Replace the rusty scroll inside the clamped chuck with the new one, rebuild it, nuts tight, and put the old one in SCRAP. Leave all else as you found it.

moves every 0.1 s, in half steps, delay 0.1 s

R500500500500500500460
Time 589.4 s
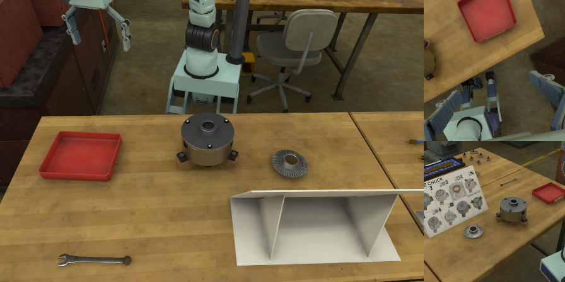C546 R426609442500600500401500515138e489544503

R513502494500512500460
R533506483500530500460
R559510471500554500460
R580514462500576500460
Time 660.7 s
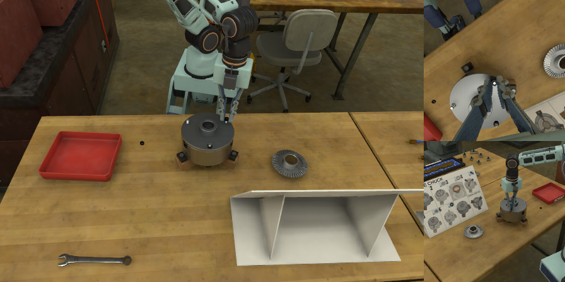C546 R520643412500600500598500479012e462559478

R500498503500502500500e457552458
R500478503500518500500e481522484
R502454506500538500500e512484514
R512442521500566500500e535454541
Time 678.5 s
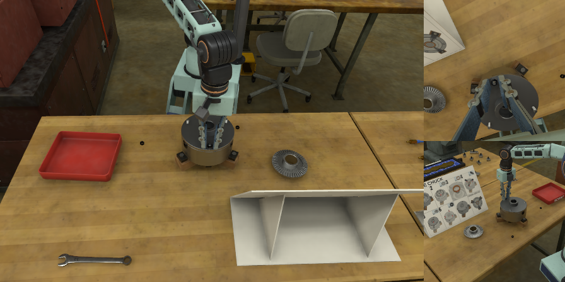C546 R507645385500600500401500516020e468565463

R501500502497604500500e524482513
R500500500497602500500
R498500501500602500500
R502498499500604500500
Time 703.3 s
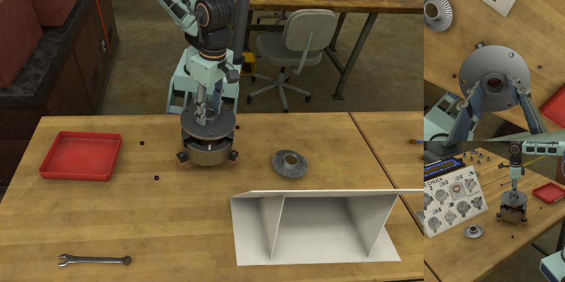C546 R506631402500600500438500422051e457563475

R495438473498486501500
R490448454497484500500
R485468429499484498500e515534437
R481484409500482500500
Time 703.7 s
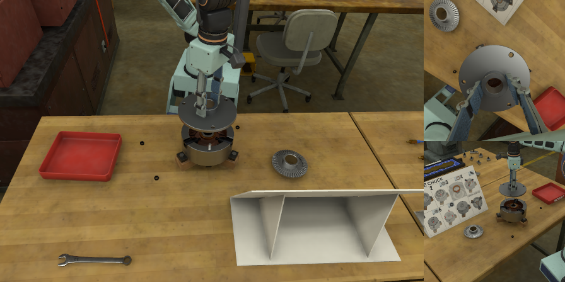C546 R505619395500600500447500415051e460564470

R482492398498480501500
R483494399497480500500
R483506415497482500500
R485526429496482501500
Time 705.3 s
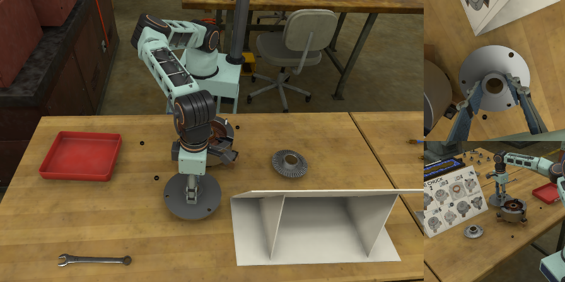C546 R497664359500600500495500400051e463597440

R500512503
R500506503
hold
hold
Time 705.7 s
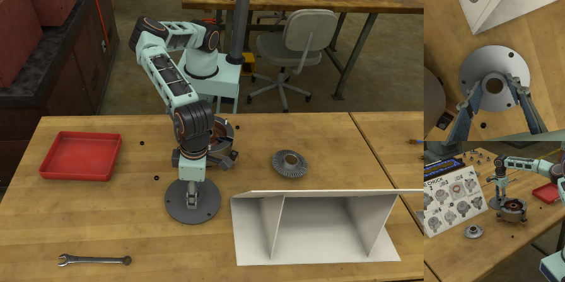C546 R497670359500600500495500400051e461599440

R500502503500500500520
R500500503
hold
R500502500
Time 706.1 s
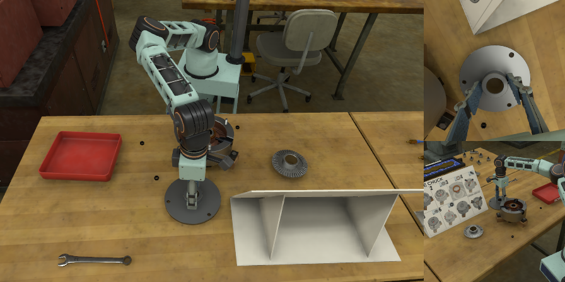C546 R497670359500600499495500400063e461599440

R500502500
hold
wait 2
R500474500500498500500
R500442500500496500460
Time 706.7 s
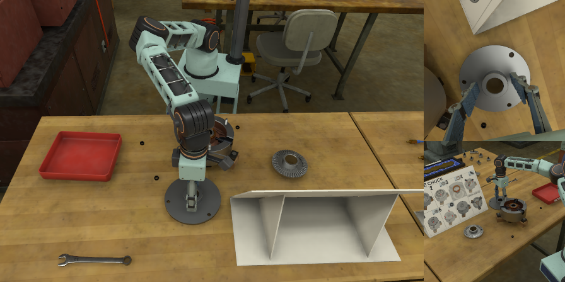C546 R497670359500600500495500400072e461599440

R501408507500484500460e515468508
R502390514501472502460e516464513
R502382530500466500463e510454521
R501386548500462500500e497448534
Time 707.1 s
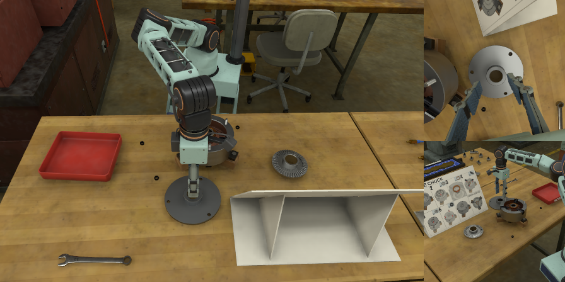C546 R497649361500600500510500400046e464590443

R499408577501462502500e471446553
R503432600501462502500e452446567
R501468614502462499500e437456577
R501502617502464499500e434472577
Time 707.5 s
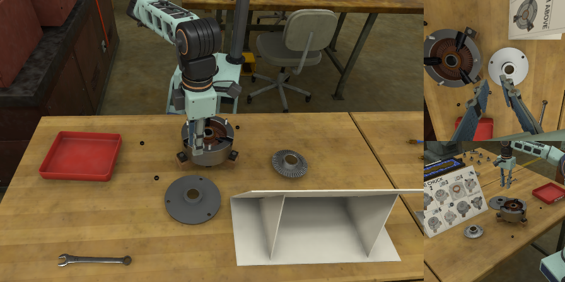C546 R498632376500600499534499406028e458580453

R502538592503470500500e443496556
R502562561504476499500
R502568530504486499500
R499558511
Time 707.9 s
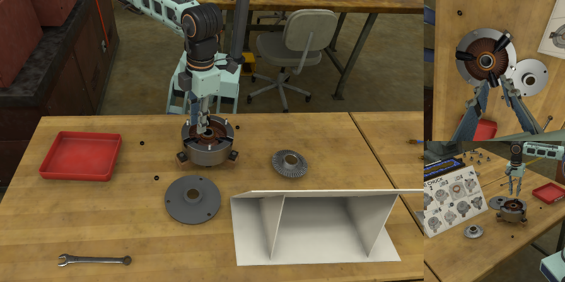C546 R498638396499600499555499417028e446578466

R501532502502498499500
R500512500
hold
hold
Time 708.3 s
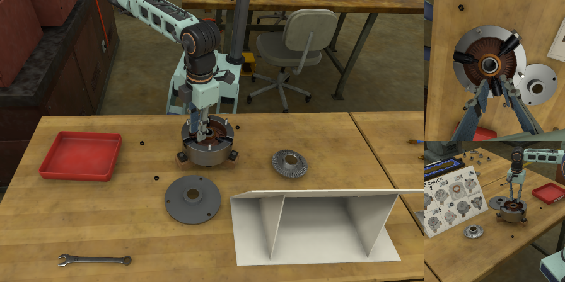C546 R498646397500600500558500418028e443580466

R500514500
R502528499
R502532499
R500530500
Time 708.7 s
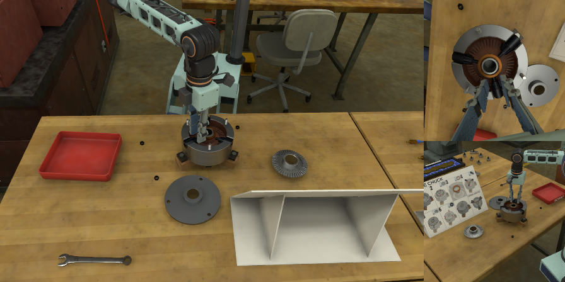C546 R498648397500600500557500418028e443581465

R498518501
R500506500500502500500
hold
R500498500500500500472
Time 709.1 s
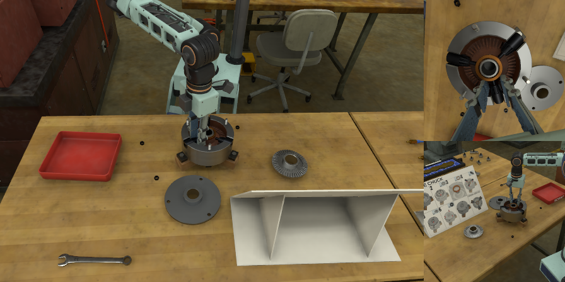C546 R498653397500600500557500418028e443582465

R500498500
hold
hold
hold
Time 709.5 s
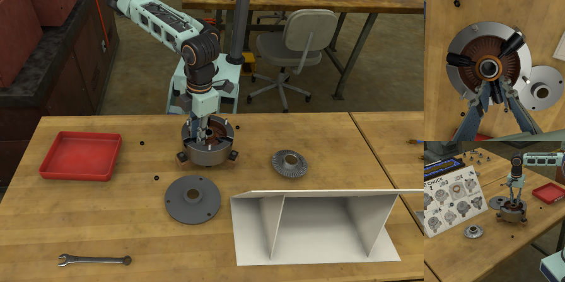C546 R498652397500600500557500418021e443582465

hold
hold
hold
R500478500e500500500
R500456500
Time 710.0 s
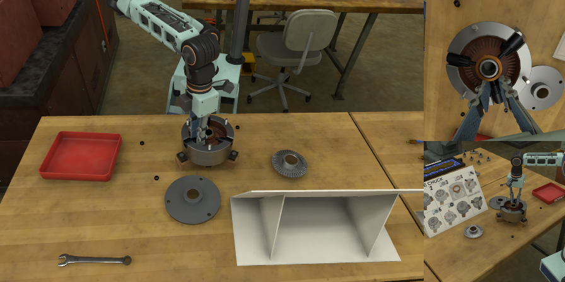C546 R498651397500600500557500418021e442582465

R500442500
R500440500
R500444500
R493452498500504500500
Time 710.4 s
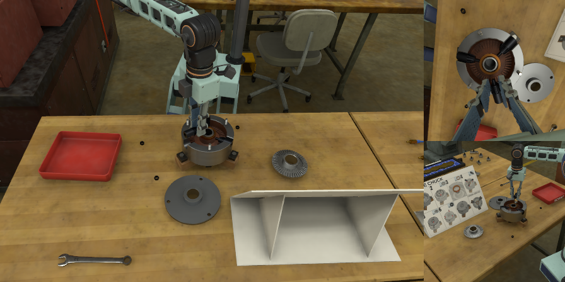C546 R498640397500600500557500418021e444579466

R471470496500516500500
R442486494500532500500e485496520
R414508488500550500500e475502526
R400530487500564500500e472504529
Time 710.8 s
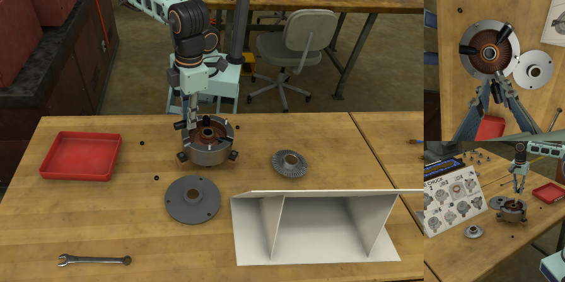C546 R490635396500600500542500409021e444576469

R406558488500570500500e472508526
R421584490500572503500e474514519
R447602493500572503500
R468606496498568501500
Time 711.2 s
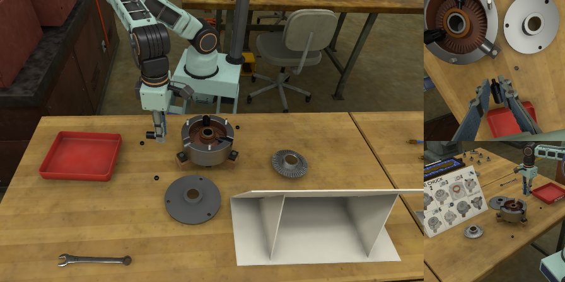C546 R471649393500600500490501401021e438579474

R483596499498550501500
R493580501498530501500e488520492
R500552500500514500500
R500528500
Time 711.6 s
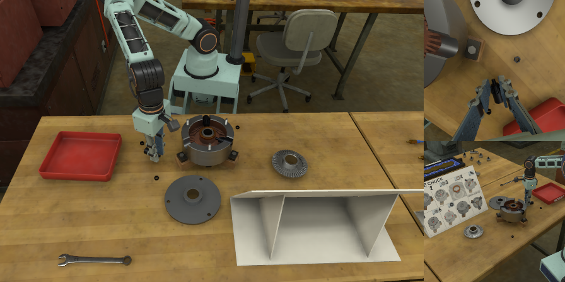C546 R468669393500600500458500409021e436582473

R500512500
R500504500
hold
hold
R500502500500500500513
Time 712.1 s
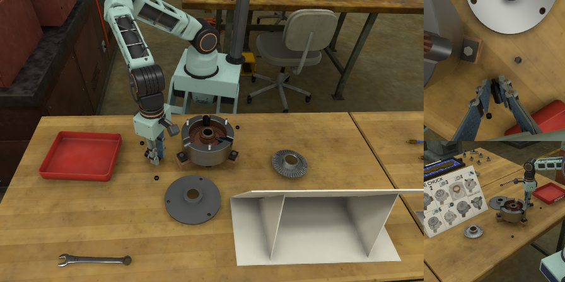C546 R468671393500600500458500409021e435584472

R500500500
hold
R498498501
hold
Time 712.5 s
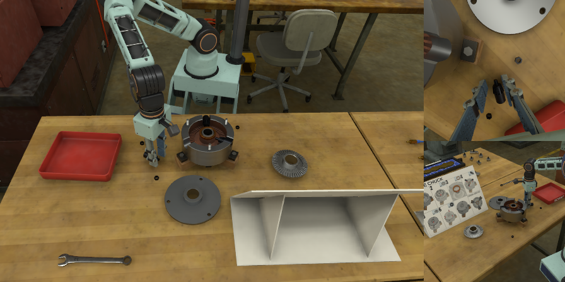C546 R468671393500600500458500409034e435584472

hold
hold
hold
R500478500
R501450502500504500494
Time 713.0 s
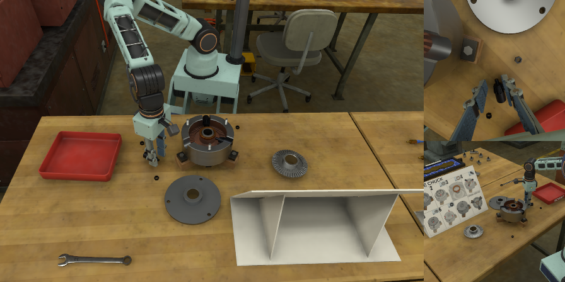C546 R468671393500600500458500409034e436583473

R504422502500518500500
R508402504500534500500e527458519
R519392507500544500500e534452521
R531392515500550500500e543446524
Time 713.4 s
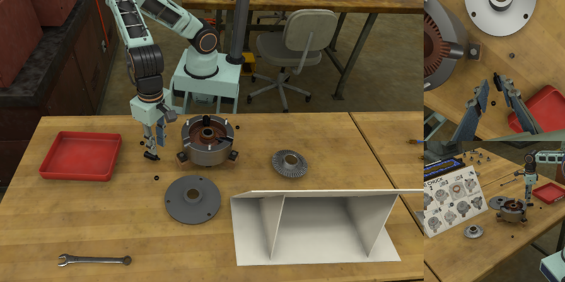C546 R469656393500600500446500416028e439576476

R552402524500552500500e550442526
R567420533500552500500
R584442541502552499500
R595466548502552499500
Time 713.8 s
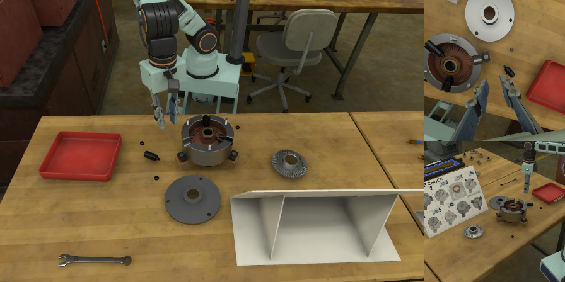C546 R479635398500600499418499442028e450564482

R596494550502550499500
R591518546502548499500e552466524
R568546534502540499500e535482510
R544564521502530499500e520492499
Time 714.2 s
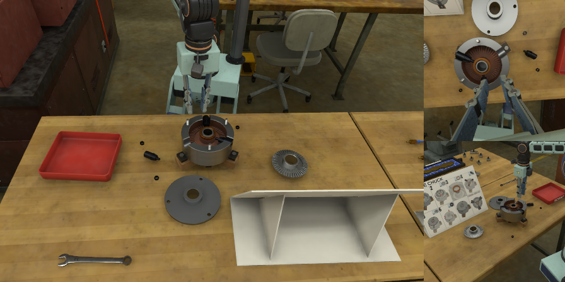C546 R499632409500600500403499477028e463554489

R519560510500516497500e504500492
R507546502499506498500e494506490
R500528500e494506492
Re497502497
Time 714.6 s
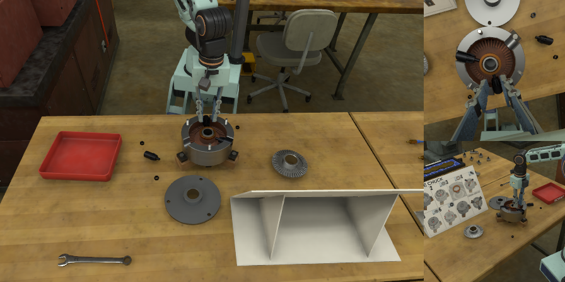C546 R505644412500600500400500492028e466553487

hold
hold
R500514500
R499528498
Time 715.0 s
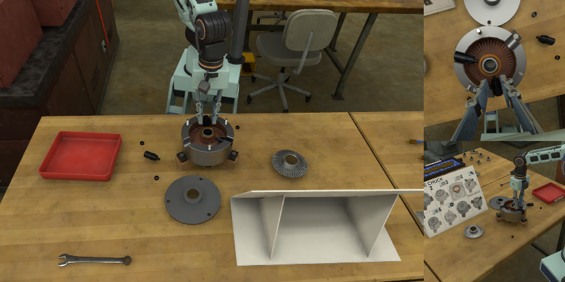C546 R505645412500600500400500492028e465553487

R499534498
R500530500
R500516500
R500506500
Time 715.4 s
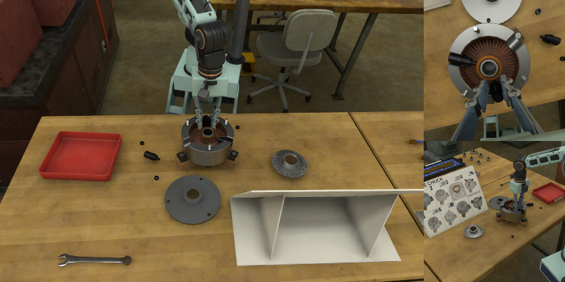C546 R505652411500600500400500492028e465554485

hold
R498500501500500500472
hold
hold
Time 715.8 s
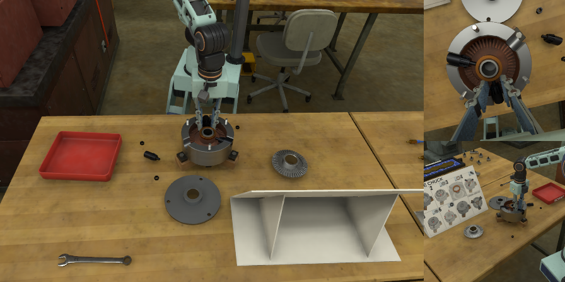C546 R505653412500600500400500491022e464555485

hold
hold
hold
hold
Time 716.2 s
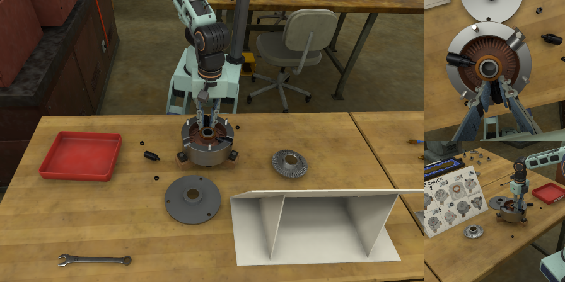C546 R505653412500600500400500491020e464555485

hold
R500478500
R500456500
R500442500
R500436500e507494515
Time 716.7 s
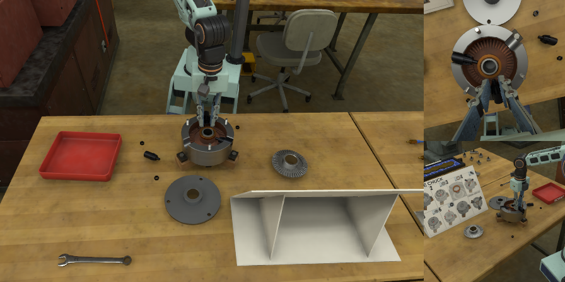C546 R505645411500600499400500492020e466553488

R500434500
R496436501502504499500
R475450505502512499500
R449470511501524502500
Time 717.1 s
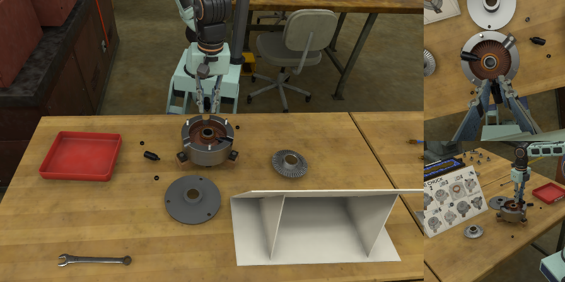C546 R504633412501600500400501494020e468552491

R418490517501540502500e500488544
R397506521500552500500e497490547
R389528523500558500500e498492541
R397550524501558502500
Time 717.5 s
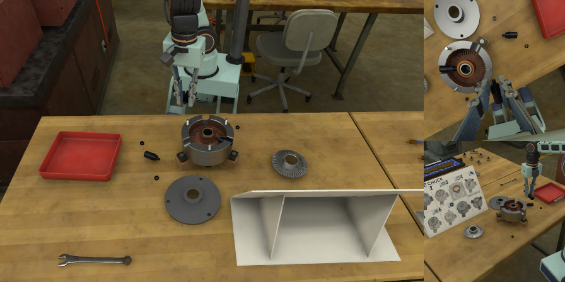C546 R485632415501600500403501526020e468549500

R413574518501558502500
R431592514501558502500
R454608510500558503500e480512480
R473610505498552501500
